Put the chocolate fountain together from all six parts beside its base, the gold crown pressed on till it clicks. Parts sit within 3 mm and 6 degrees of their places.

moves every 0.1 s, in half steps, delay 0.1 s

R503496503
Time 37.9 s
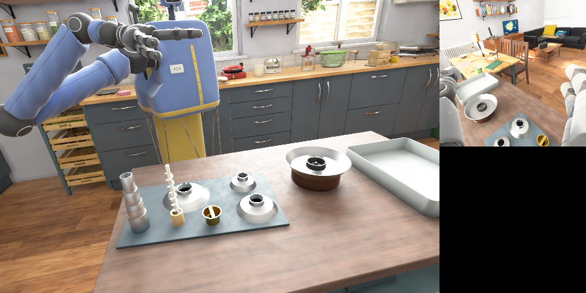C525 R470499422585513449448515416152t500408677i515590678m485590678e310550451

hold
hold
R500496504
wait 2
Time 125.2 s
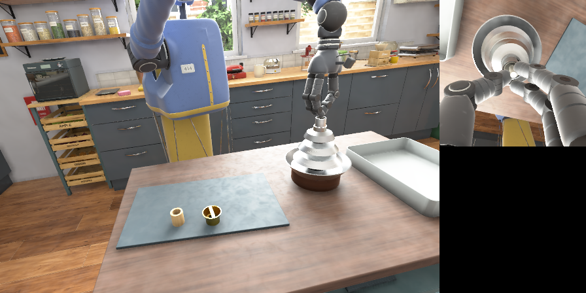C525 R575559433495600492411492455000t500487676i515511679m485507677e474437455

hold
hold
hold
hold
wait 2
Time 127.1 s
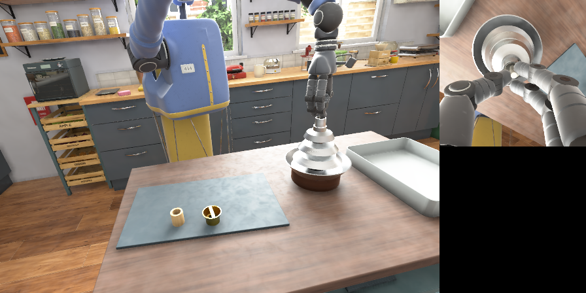C525 R574559433498600492429493430000t500488676i515511679m485507677e472434456

R501504503500504500500t500502500i500494497
Rt500501500i500495498
Ri500498499
Rt500499500i500501500m500501500
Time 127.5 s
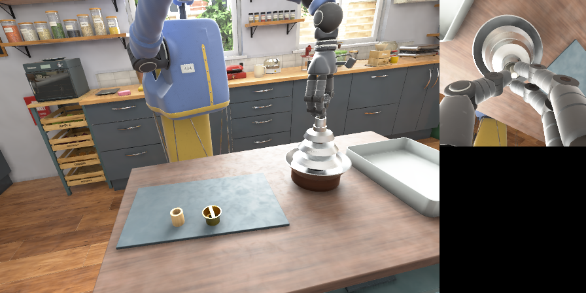C525 R575559433498600492427493432000t500488676i515511679m485507677e472434456

Rt500497500i500502500m500503500
Rt500496500i500503500m500504500
Rt500494501i500504500m500505500
Rt500488502i500509500m500510501
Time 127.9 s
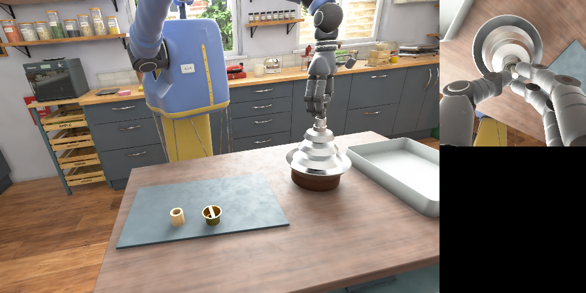C525 R575559433498600492427493432002t500487675i515514679m485509677e472434455

Rt500486502i500506499m500510501
R500502504t500485503
Rt500487502
Rt500489503
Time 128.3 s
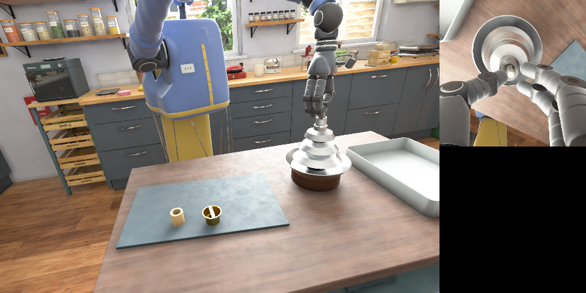C525 R574559432498600492427493432019t500479675i515521678m485519678e472434455

Rt500490503
hold
Rt500493503
Rt500494503
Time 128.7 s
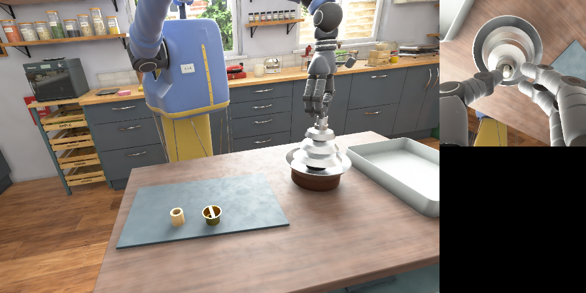C525 R575559432499600492427493432024t500474676i515521678m485520678e472434455

Rt500495503
Rt500496502
Rt500496502
hold
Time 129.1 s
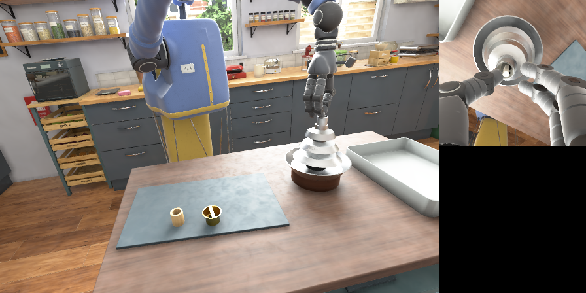C525 R575559432499600492427493432023t500475677i515521678m485520678e472434455

Rt500496502
hold
hold
hold
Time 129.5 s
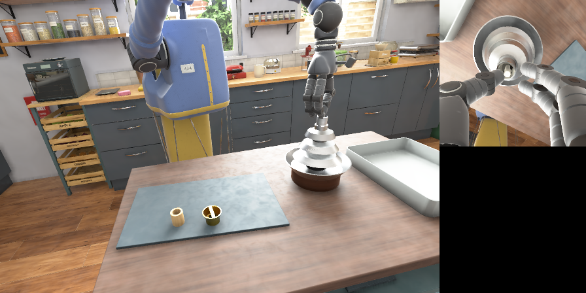C525 R575559432499600492427493432022t500476676i515521678m485520678e472434455

hold
hold
hold
hold
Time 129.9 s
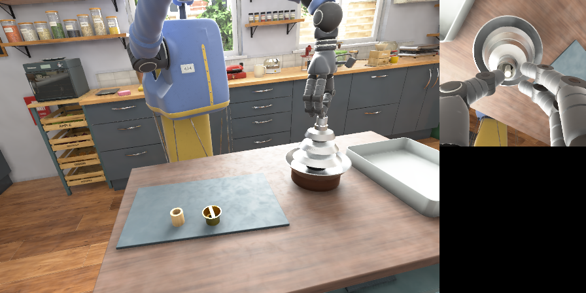C525 R575559432499600492427493432022t500477676i515521678m485520678e472434455

hold
hold
hold
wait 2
Rt500503500
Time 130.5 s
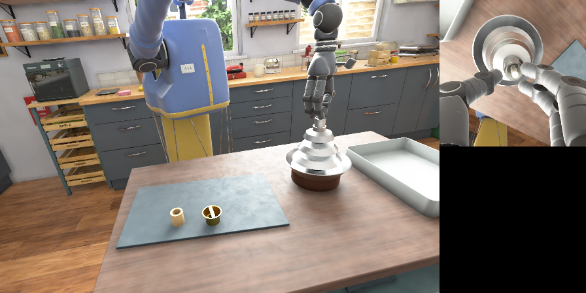C525 R575560432498600492427493432026t500472678i515521678m485520678e472434455

Rt500506498
hold
hold
hold
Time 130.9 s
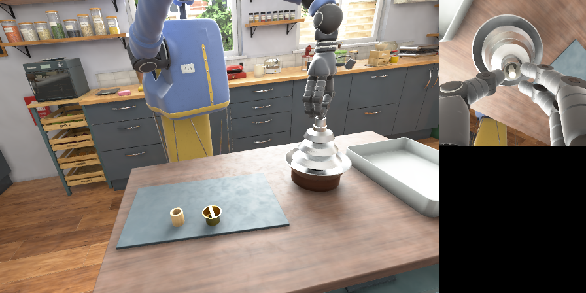C525 R574560433498600491427493432021t500477677i515521678m485520678e472434455

Rt500501500
hold
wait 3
R501488503t500495500i500505500m500506500
R499476502t500486500i500513500m500514500
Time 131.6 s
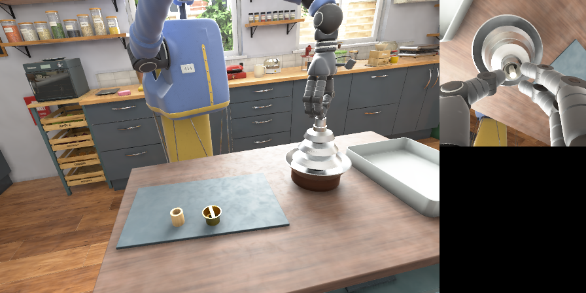C525 R574560433498600492427493432020t500478677i515521678m485520678e472434456

R490458498t500479500i500521500m500522500
R477448492498500499500t500482500i500519500m500519500
R458454480493500491500t500489500
R439472470487502484500
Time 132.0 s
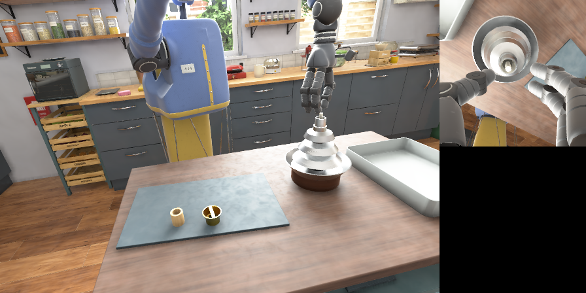C525 R571551431499600490427493432061t500457677i515541678m485541678e464428455

R419494461484502480500
R409508457484502480500e376492454
R407514454484502482500e379498457
R408516455485502485500e389504464
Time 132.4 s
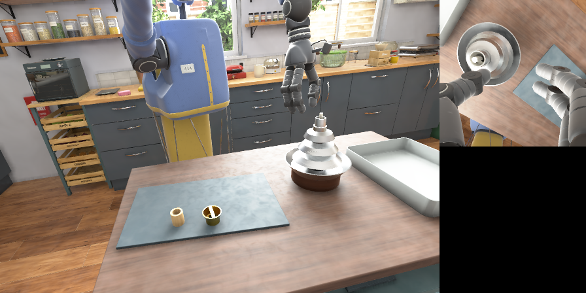C525 R554551422513597479425496434067t500455677i515544678m485544678e438425446

R410520455488502488500e400510469
R410526455489504491500e406520466
R412534456491504496500e406550449
R414540457492502499500e414558451
